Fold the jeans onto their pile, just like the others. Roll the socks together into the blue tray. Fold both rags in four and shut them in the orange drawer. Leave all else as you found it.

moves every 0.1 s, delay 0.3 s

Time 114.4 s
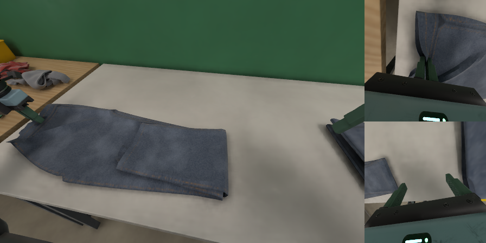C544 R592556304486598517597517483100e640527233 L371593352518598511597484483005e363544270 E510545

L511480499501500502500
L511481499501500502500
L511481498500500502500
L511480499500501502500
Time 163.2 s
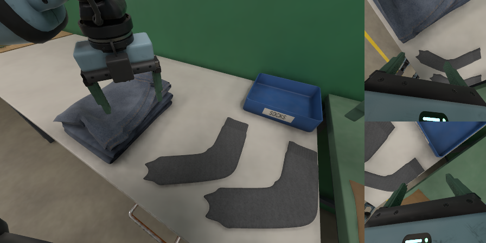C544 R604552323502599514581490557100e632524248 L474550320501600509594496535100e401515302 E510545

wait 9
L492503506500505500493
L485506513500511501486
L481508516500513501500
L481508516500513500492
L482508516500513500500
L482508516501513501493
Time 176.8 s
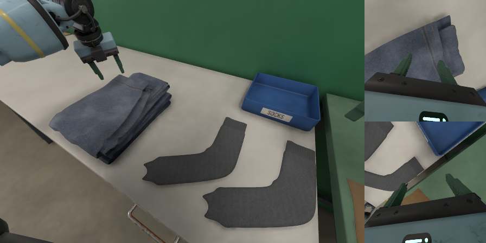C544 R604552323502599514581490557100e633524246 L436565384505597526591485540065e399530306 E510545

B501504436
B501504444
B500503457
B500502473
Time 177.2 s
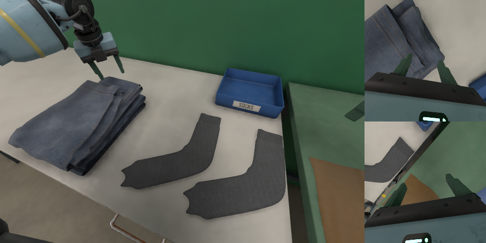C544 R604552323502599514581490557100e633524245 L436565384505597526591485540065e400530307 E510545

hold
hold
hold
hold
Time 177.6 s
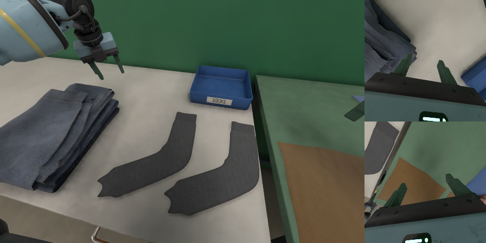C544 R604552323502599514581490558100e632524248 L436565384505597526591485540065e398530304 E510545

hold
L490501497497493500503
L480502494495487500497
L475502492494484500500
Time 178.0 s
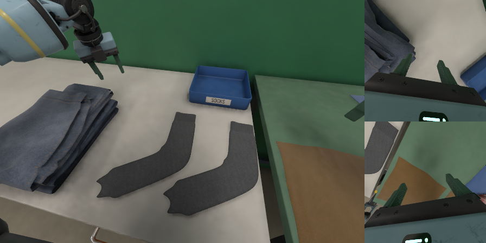C544 R604552323502599514581490558100e632524248 L436565384505597526591485540065e398530304 E510545

L475502492494484501500
L476502492494484501500
L476502492494485500500
L476502492494485500500
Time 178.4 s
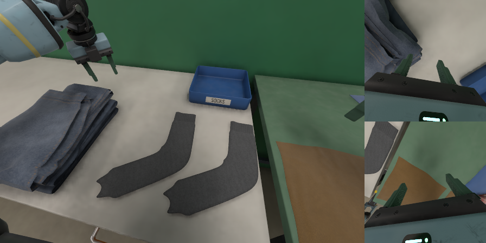C544 R604552323502599514581490558100e632524248 L428565381501598519582488557062e396530303 E510545

L477502492493484501497
L477502492493484501507
L477502492494484500506
L476502492494484500500
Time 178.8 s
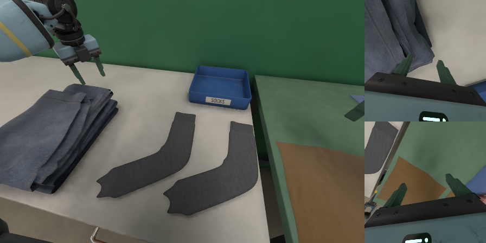C544 R604552323502599514581490558100e632524248 L418566377497599510567495574062e394530302 E510545

L476503492494485501500
L477502492494485501500
L477502492494484501506
L477502492494484500500
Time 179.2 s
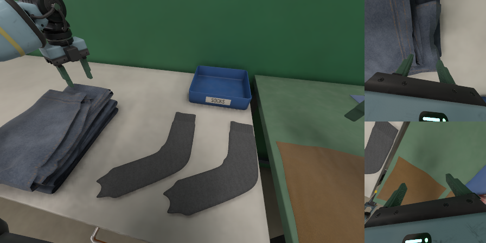C544 R604552323502599514581490558100e632524248 L408567374496600499547503588059e393530302 E510545

L479502493494486500500
L487501495496491501500
hold
hold
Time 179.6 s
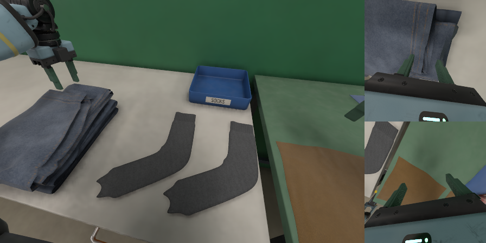C544 R604552323502599514581490558100e632524248 L398568371497599489526511596055e394530302 E510545

hold
L500505501
L500510501501500499500
L500512501502500499500
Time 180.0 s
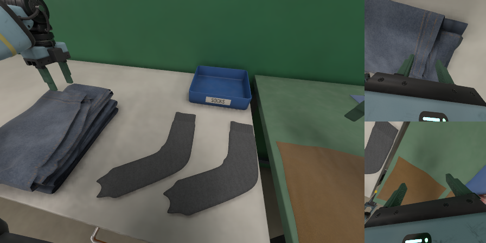C544 R604552323502599514581490557100e632524248 L396569370497599487520514597055e394530302 E510545

L500511501
L500511501502500500500
L501511501502500500500
L500512501502500499500
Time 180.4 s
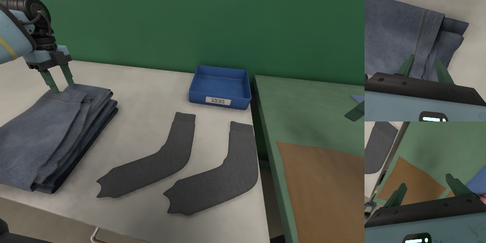C544 R604552323502599514581490558100e632524248 L396572370498599488520512597055e392532301 E510545

L500511501502500499500
L500507501
hold
hold
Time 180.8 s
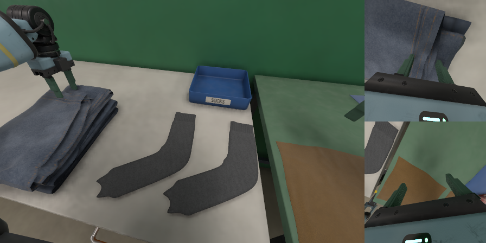C544 R604552323502599514581490558100e632524248 L396577371498600491520509597055e390535300 E510545

hold
L500500499500500500496
L499500497
L499500496500500500496
L499500496
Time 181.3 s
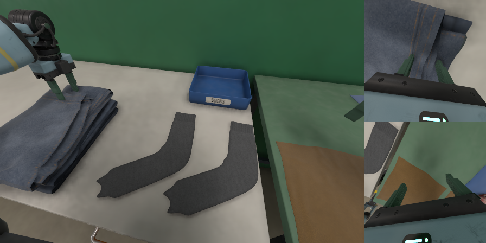C544 R604552323502599514581490557100e632524248 L396578371498600492520508598055e389535300 E510545

L499500497500500500496
L499500497
L499500496500500500496
L499500496
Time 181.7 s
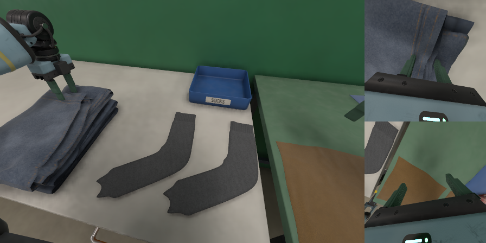C544 R604552323502599514581490558100e632524248 L395578369498600492520508598043e387535298 E510545

L499500497499500500496
L500501497
L500501497500500500496
L499500496
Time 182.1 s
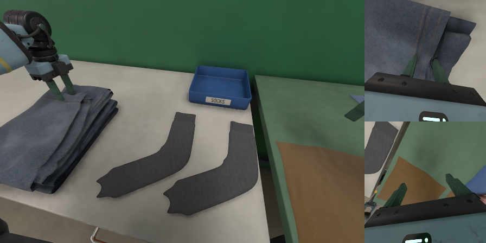C544 R604552323502599514581490557100e632524248 L395578368498600492520508598035e386535297 E510545

L499499496500500500496
L499500496
L499500496500500500496
L499500496
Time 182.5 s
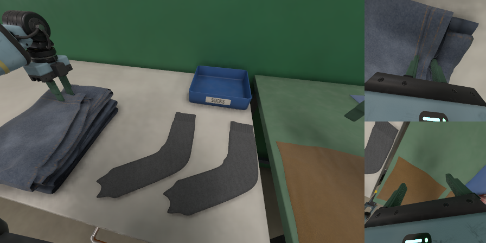C544 R604552323502599514581490557100e632524248 L395578366498600492520508598028e384536296 E510545

L500500498500500500496
hold
L500500500499500500496
hold
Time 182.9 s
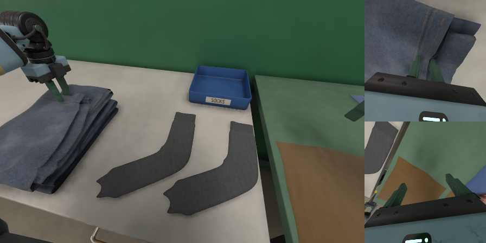C544 R604552323502599514581490558100e632524248 L395578365498600492520508598020e383536295 E510545

L500500499500500500496
hold
L499501499500500500497
hold
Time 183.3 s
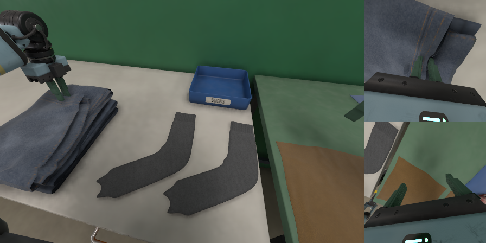C544 R604552323502599514581490557100e632524248 L395578365498600491520509597013e383536295 E510545

L500501500500500500497
hold
L500501500499500500497
hold
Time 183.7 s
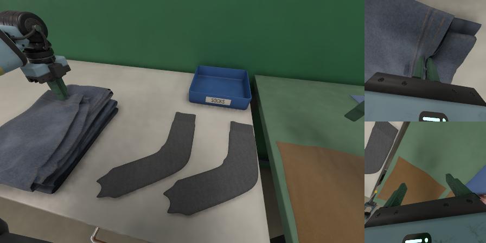C544 R604552323502599514581490557100e632524248 L395578365498600492521508598005e383536295 E510545

L500501500500500500500
hold
hold
L499501500500500500505
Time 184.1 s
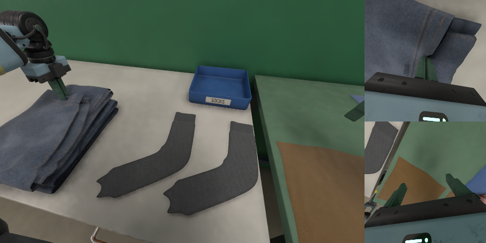C544 R604552323502599514581490557100e632524248 L395578365498600491521509597003e383536295 E510545

L499500500
L500493500
L500487501
L501486503
L502489504
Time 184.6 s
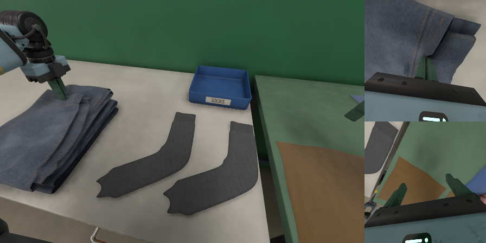C544 R604552323502599514581490558100e632524248 L395577365498600492521508598003e383535295 E510545

L502494507503500500500
L501498509506500499500
L501500511508500498500
L502500513508500498500
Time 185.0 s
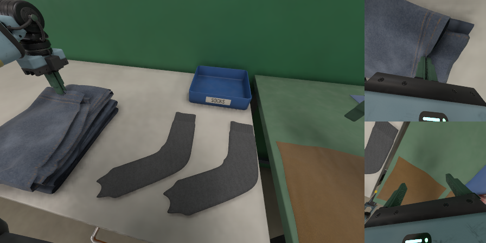C544 R604552323502599514581490557100e632524248 L395572367498600493520507598003e385533296 E510545

L503500516508500498500
L503500517508500498500
L502500511
hold
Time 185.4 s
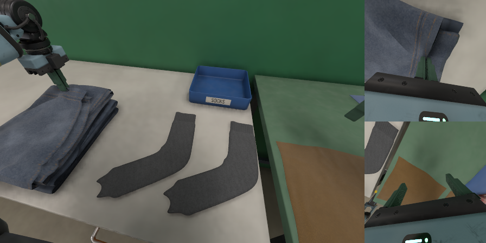C544 R604552323502599514581490557100e632524248 L396572372501600504520496598003e384534296 E510545

L500500501501500500500
hold
hold
hold
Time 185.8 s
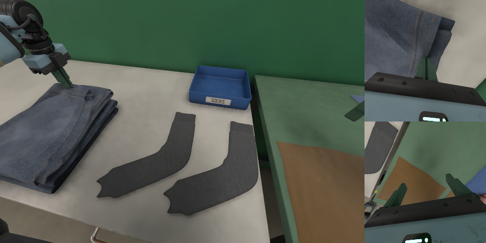C544 R604552323502599514581490557100e632524248 L396572375502600509520491598003e385534296 E510545

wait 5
L501500505502500500500
Re500501500 L502500510504501500500e504496503
L503500512504501499500
L503499512504500499500
L502500512504500499500
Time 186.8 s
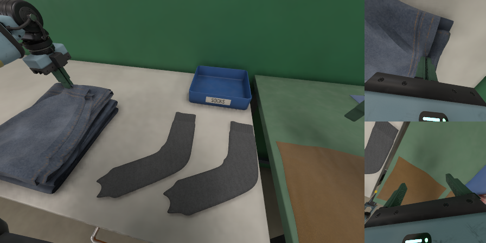C544 R604552323502599514581490558100e632524248 L396572377502599511521489597003e385534297 E510545

L502500512504500499500
L502502512
L502505512
L502506511
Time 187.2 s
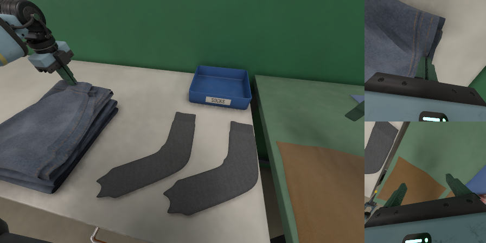C544 R604552323502599514581490557100e632524248 L397572382504599516521484596003e388533298 E510545

L502506509501500500515
L501503507501500500512
L501501505500500500527
hold
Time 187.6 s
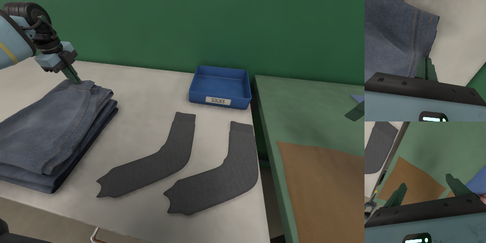C544 R604552323502599514581490557100e632524248 L398574386504599517521483596003e392534301 E510545

L500500501500500500519
L500497501
L500493500500500500506
L500486499
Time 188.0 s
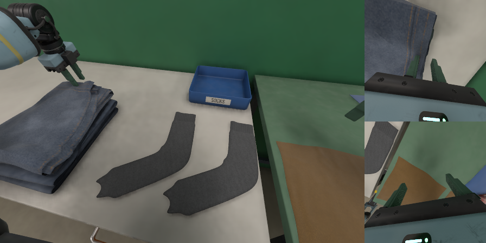C544 R604552323502599514581490558100e632524248 L398575388504599517521483596037e394534303 E510545

L499481498500500500507
L499476497
L499474496
L500483497
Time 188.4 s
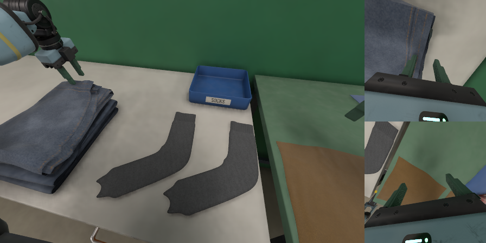C544 R604552323502599514581490557100e632524248 L398569387504599517521483596050e395531303 E510545

hold
hold
hold
B500500501
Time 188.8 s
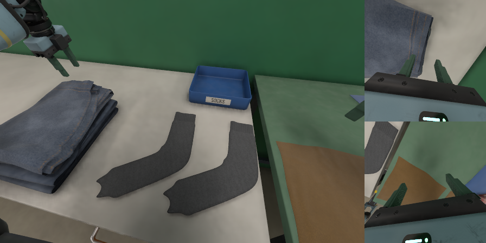C544 R604552323502599514581490557100e632524248 L398562386504598517521483596050e396528303 E510545

B500500510
B499500527
B499500544
L498500500 B499499556
B498499562
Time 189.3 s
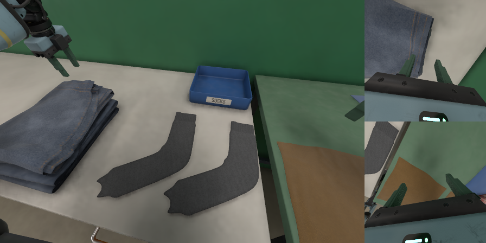C544 R604552323502599514581490557100e631524250 L398562386504599517521483596050e394528301 E510545

B498499561
B499500552
B499500537
B499500518
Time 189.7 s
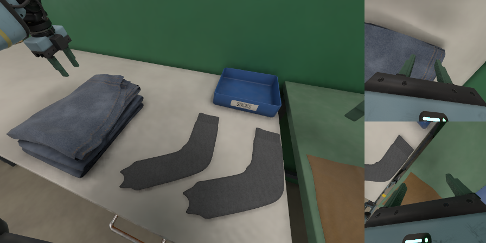C544 R604552323502599514581490558100e631524251 L398562386504599517521483596050e394528300 E510545

L501500500500500501500
hold
L500500500
hold
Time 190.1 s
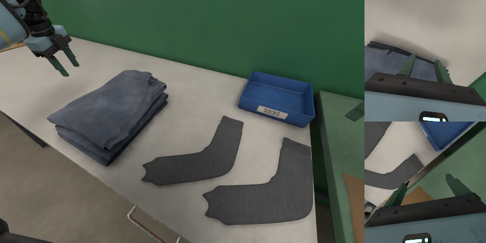C544 R604552323503599514581490557100e633524248 L398562386504598517521483596050e396528303 E510545

hold
hold
hold
R499503500500499500497 L512500488499504500500
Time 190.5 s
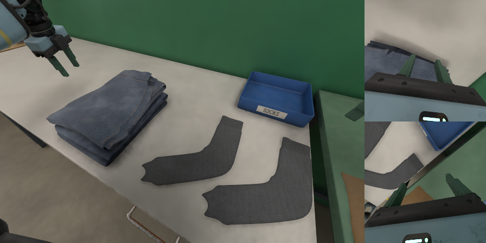C544 R604552323502599514581490557100e632524248 L398562386503599517521483596050e396528303 E510545

R498506501499498500500 L523500476499507501500
R498508501499498500495 L529500468499509501500
R498509501498497501500 L533500466498510501500
R498511501498497501497 L535500465497511501500
